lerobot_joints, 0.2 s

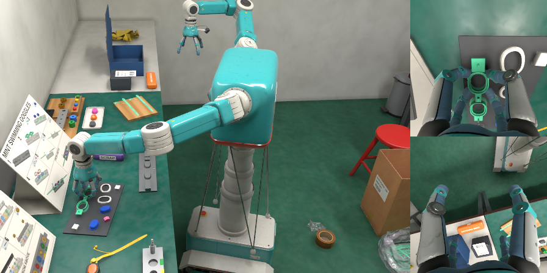R joints 116 104 -98 118 -67 93 170, 346 -420 254, -1 0 -100, 69 72 -1, 126, tips 0 -73 123, 72 0 123, 0 72 123, -72 0 123. L joints 69 70 -78 64 -83 75 -120, 527 515 23, -1 1 -100, -61 -79 -1, 38, tips 0 25 123, 26 0 123, 0 -26 123, -25 0 123. Torso joints 391. Base. Camera -75 1558 1043, 13 -82 -55, -98 -19 4
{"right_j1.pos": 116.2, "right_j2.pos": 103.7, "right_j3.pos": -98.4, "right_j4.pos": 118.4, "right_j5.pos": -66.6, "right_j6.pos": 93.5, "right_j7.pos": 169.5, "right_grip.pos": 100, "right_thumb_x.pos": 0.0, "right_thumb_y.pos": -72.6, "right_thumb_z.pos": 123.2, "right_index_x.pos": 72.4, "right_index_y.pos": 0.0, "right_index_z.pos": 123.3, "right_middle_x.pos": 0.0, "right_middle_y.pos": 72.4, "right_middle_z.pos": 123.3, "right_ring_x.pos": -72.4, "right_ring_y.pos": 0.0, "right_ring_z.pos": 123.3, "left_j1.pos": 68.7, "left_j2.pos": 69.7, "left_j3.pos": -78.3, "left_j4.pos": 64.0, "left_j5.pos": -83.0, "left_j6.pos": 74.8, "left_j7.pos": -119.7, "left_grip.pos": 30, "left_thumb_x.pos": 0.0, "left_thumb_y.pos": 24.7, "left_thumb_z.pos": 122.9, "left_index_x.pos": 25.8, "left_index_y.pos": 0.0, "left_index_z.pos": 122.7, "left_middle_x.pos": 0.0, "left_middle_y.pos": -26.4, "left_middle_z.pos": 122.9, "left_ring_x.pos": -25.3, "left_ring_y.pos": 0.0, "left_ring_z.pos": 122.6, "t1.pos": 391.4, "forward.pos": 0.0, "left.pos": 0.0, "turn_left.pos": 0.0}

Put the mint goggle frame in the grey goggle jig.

{"right_j1.pos": 116.2, "right_j2.pos": 103.8, "right_j3.pos": -98.4, "right_j4.pos": 118.4, "right_j5.pos": -66.6, "right_j6.pos": 93.5, "right_j7.pos": 169.5, "right_grip.pos": 100, "right_thumb_x.pos": 0.0, "right_thumb_y.pos": -72.5, "right_thumb_z.pos": 123.2, "right_index_x.pos": 72.3, "right_index_y.pos": 0.0, "right_index_z.pos": 123.3, "right_middle_x.pos": 0.0, "right_middle_y.pos": 72.3, "right_middle_z.pos": 123.3, "right_ring_x.pos": -72.3, "right_ring_y.pos": 0.0, "right_ring_z.pos": 123.3, "left_j1.pos": 69.9, "left_j2.pos": 70.9, "left_j3.pos": -77.9, "left_j4.pos": 65.5, "left_j5.pos": -82.9, "left_j6.pos": 76.3, "left_j7.pos": -119.0, "left_grip.pos": 18, "left_thumb_x.pos": 0.0, "left_thumb_y.pos": 10.2, "left_thumb_z.pos": 116.5, "left_index_x.pos": 6.3, "left_index_y.pos": 0.0, "left_index_z.pos": 113.7, "left_middle_x.pos": 0.0, "left_middle_y.pos": -6.0, "left_middle_z.pos": 113.5, "left_ring_x.pos": -6.6, "left_ring_y.pos": 0.0, "left_ring_z.pos": 113.7, "t1.pos": 391.4, "forward.pos": 0.1, "left.pos": 0.0, "turn_left.pos": 0.0}
